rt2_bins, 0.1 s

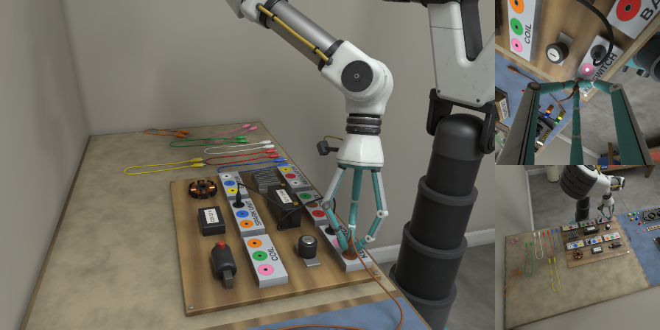R 333 19 40, 23 24 -94, -92 36 -14, 6, tips 0 -10 198, 7 3 198, -10 2 198. Base. Camera 785 384 474, -48 -76 -44, -85 53 0

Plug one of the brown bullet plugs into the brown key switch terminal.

0 128 128 127 128 128 128 237 128 128 128 128 128 128 128 128 128 128 128 128
